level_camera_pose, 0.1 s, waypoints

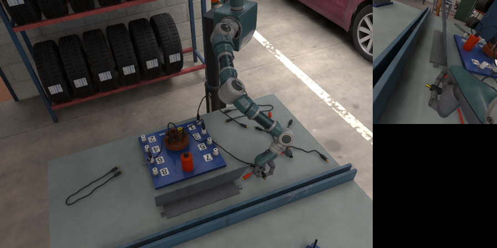R 253 1267 959, 3 95 -31, -100 0 -7, 3, tips 18 35 106, 19 61 108, 6 45 63, -10 42 56, -22 41 51. Base. Camera 1283, -6 68 73, 100 9 0
R563817490503595469400500493003t500500500i500500500m500500500r500500500l500500500 B500500500

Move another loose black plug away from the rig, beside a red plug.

R563820490503595468400500493000t502516490i503485491r501499501l501500500
